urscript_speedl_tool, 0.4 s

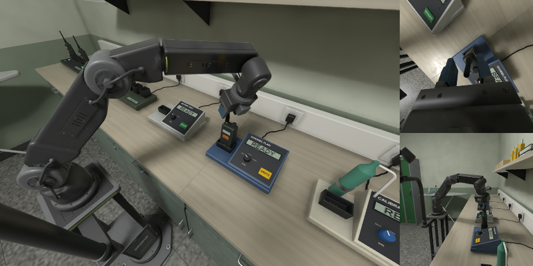R 103 312 433, -19 89 42, 91 -1 42, 41. Camera 530, 0 70 71, 100 0 0

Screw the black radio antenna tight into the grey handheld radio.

speedl(in_tool([0.004, 0.004, -0.011, 0.55, -0.51, -1.49]), a=5)
rq_move(167)
